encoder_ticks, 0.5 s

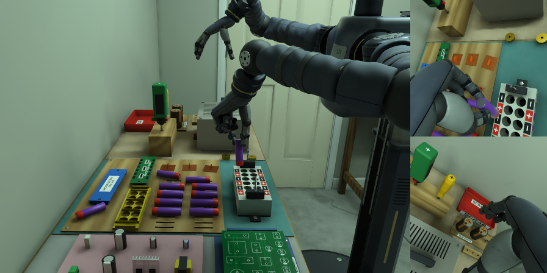R joints 100 47 -71 121 -106 98 -110, 484 -155 287, 0 0 -100, 100 0 0, 96, tips 15 -12 123, 21 106 124, 4 106 125, -13 107 122, -28 104 102. L joints 76 76 -72 127 90 -69 5, 409 256 133, -16 11 -98, -68 71 19, 6, tips 15 -32 124, 16 -60 125, 7 -44 65, -10 -42 59, -22 -41 53. Torso joints 688. Base. Camera 443 1026 430, 6 -93 -35, -100 -6 1
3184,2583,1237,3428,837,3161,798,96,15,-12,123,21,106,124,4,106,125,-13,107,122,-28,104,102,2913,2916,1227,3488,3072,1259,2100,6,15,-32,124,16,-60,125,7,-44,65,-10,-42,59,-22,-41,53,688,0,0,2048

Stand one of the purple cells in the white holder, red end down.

3185,2583,1237,3429,837,3161,799,96,15,-12,123,21,106,124,4,106,125,-13,107,122,-28,104,102,2901,2981,1234,3531,3105,1260,2143,0,16,-37,123,17,-56,124,7,-44,66,-10,-42,59,-22,-41,54,688,0,0,2048
